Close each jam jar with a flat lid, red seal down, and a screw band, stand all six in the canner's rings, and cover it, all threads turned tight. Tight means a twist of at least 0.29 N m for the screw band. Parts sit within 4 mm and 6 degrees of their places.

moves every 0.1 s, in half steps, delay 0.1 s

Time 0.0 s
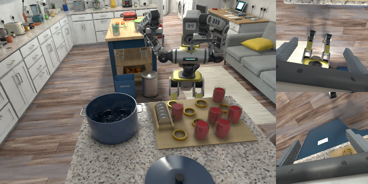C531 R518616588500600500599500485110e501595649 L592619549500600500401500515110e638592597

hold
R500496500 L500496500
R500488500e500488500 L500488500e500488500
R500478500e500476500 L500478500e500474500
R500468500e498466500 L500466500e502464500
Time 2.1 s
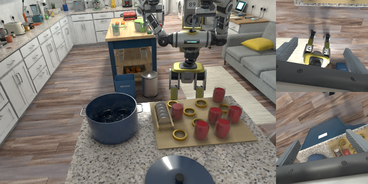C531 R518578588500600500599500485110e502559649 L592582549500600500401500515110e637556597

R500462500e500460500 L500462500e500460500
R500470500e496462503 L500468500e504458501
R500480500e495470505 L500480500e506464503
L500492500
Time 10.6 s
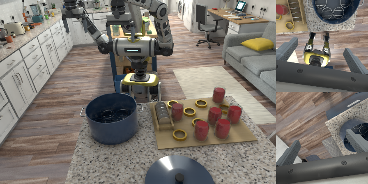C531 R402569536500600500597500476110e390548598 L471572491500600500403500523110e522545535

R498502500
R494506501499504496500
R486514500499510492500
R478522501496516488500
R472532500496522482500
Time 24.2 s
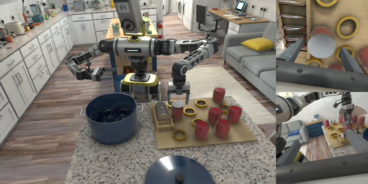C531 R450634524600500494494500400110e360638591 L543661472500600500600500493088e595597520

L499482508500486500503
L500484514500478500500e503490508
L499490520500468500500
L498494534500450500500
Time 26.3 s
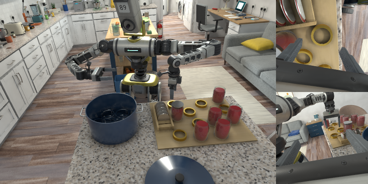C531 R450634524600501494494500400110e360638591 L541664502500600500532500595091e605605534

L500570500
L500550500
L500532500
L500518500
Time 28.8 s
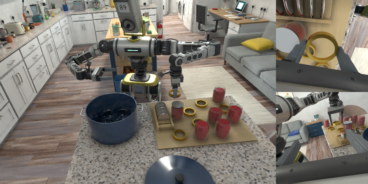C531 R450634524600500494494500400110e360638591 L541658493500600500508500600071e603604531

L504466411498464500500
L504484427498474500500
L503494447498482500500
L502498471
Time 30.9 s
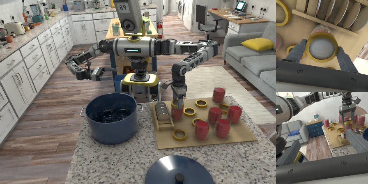C531 R450634524600500494494500400110e360638591 L542662471500600500491500600071e595601519

L500508498500612500500
L500508498500612500500
L500508498498610500500
L500508500500610500500e500500500
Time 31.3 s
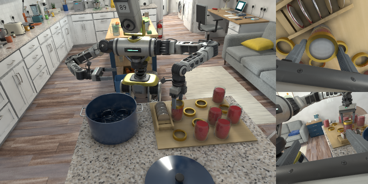C531 R450634524600501494494500400110e360638591 L542662471500600500558500582071e595601519

L500508500500612500500e498498498
L498508500500612500500
L498508500500612500500
L500508500500612500500
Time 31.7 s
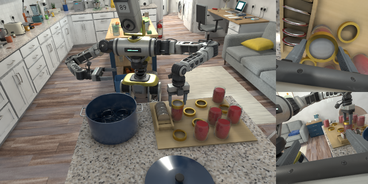C531 R450634524600501494494500400110e360638591 L542662471500600500600500502071e595601519

L500508502502610500500e500500500
L500508502502610500500e500500500
L500508502502612500500e502502502
L500508502502612500500e502502502
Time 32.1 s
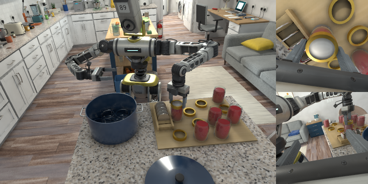C531 R450634524600500494494500400110e360638591 L542662471500600499569500427071e595601519

L498508502500610500500e500500500
L498508502500610498500
L501508504502612498500
L501508504502612500500
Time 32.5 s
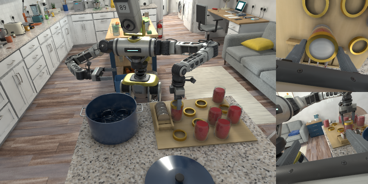C531 R450634524600500494494500400110e360638591 L542662471500600499503499400071e595602519

L501508504502612500500
L501508504502612500500
L501508504502610500500e500498500
L501508504502610498500e500496500
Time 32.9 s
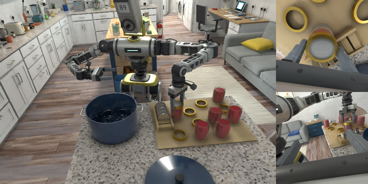C531 R450634524600501494494500400110e360638591 L542663471500600499420499439071e595603519

L501508504502604498500
L503508504502566500500
hold
hold
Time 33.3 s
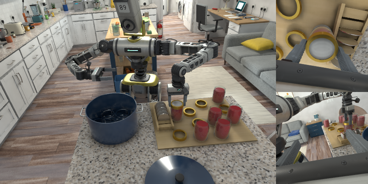C531 R450634524600500494494500400110e360638591 L542663471500600499400500504071e595603519

hold
L503484506
L503460506
L500446500498496500500
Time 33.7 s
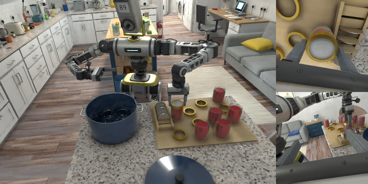C531 R450634524600500494494500400110e360638591 L542662471500600501400500505071e595603519

R502500500500500498494 L498450500498488500500
R523500489 L499450506500474500500
R549500477 L500448512500458500500
R580500463 L499450526500446500500e506480513
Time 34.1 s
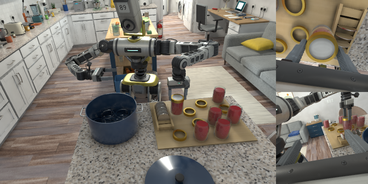C531 R452634523600500494494500400104e361640589 L542652472500600500400500494071e596600520

R601500454e539540400 L497452539500434500500
R612498449e548530391 L491446552500418500500
R616500446e560520387 L484442561500406500500
R616500446 L473440558500400500500
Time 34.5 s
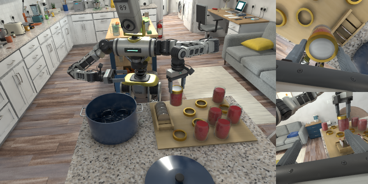C531 R473634514600499494494500400104e370648568 L541641480500600500416500446071e597597524

R616500446 L462442551500398502500
R612500447 L449442541500396502500
R606502450 L438446534500398500500
R584502461 L429458526500402500500e456444475
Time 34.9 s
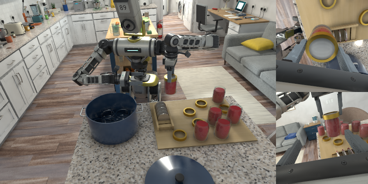C531 R498634502600499494494500400104e386650546 L533628491500600500477500403071e595591523

R557500472 L424472518500406500500e450442476
R526500486 L421484510500414500500e444448473
L424492506500424500500e444456475
L442496504500440502500e455468484
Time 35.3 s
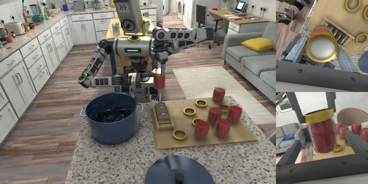C531 R512634496600500494494500400104e397650537 L517622495501600500546500411071e584579517

R500500500 L464498503498460502500e473478492
L482496502498480500500
R502502500500500500460 L490496501
R500502500500500500460
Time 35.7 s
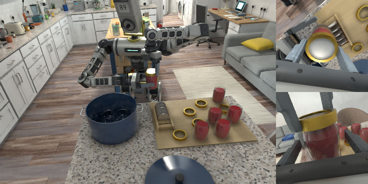C531 R512634496600500494494500400104e397649537 L508622496500600500572500430071e577574515

R500500500500500500460
R500498502500500500460
R500498502500500500490
R500500500500500500490
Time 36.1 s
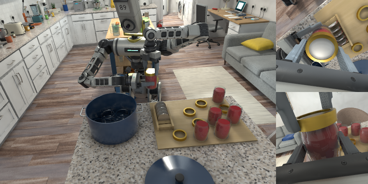C531 R512634496600500493493500400071e398649537 L507622496500600500572500430071e577574514

R500500500500500500490 L500498500500500500500
L500498500
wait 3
L500498500500542500500
L500498500500584500500
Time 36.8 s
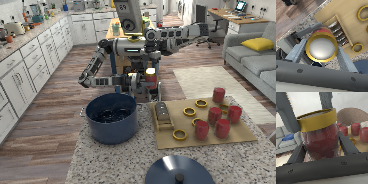C531 R512634496600500493493500400071e398649537 L507622496500600500569500427071e577574514

L500498500500598500500e501518490
L500498500500598500500
L500498500500598500500
L500498500500598500500e501514492
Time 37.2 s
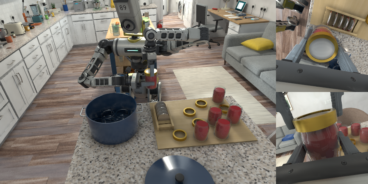C531 R512634496600500493493500400071e398649537 L507622496500600500502500400071e577578512

L500500502500598500500
L498498502500598500500
L498498502500598500500e501514492
L500498500500598500500
